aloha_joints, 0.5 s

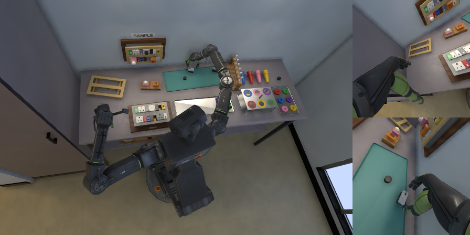R joints 99 43 -101 39 131 -74 -66, 620 -365 80, 1 -1 -100, 53 85 0, 56, tips 15 11 124, 23 82 125, 6 82 126, -10 40 66, -21 39 60. L joints 34 116 11 118 116 -84 30, 303 357 305, 0 0 -100, -100 0 0, 96, tips 15 12 123, 21 -106 124, 4 -106 125, -13 -107 122, -28 -104 102. Torso joints 333. Base. Camera -248 322 1377, 35 -26 -90, -40 -91 11
[0.599, 2.025, 0.187, 2.065, 2.033, -1.470, 0.525, 1.00, 0.015, 0.012, 0.123, 0.021, -0.106, 0.124, 0.004, -0.106, 0.125, -0.013, -0.107, 0.122, -0.028, -0.104, 0.102, 1.723, 0.747, -1.767, 0.687, 2.290, -1.299, -1.155, 0.58, 0.015, 0.011, 0.124, 0.023, 0.082, 0.125, 0.006, 0.082, 0.126, -0.010, 0.040, 0.066, -0.021, 0.039, 0.060, 0.333, 0.000, 0.000, 0.000]

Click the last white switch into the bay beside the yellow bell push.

[0.599, 2.024, 0.187, 2.065, 2.033, -1.470, 0.525, 1.00, 0.015, 0.012, 0.123, 0.021, -0.106, 0.124, 0.004, -0.106, 0.125, -0.013, -0.107, 0.122, -0.028, -0.104, 0.102, 1.654, 0.743, -1.738, 0.672, 2.293, -1.269, -1.197, 0.58, 0.015, 0.011, 0.124, 0.023, 0.082, 0.126, 0.006, 0.083, 0.126, -0.010, 0.040, 0.066, -0.021, 0.039, 0.060, 0.333, 0.000, 0.000, 0.000]
